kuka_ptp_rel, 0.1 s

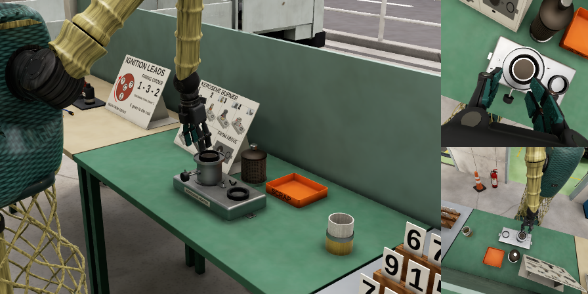R joints 139 16 5 131 -107 -15 -77, 591 -254 201, 21 -1 -98, -10 -99 -1, 56. Torso joints 800. Base. Camera -748 -1468 909, 71 59 -37, 64 -77 0

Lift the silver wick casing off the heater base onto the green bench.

PTP_REL {A1 -0.48, A2 2.58, A3 -0.36, A4 0.06, A5 -4.78, A6 -0.15, A7 -3.86}
GRIP(86.4)
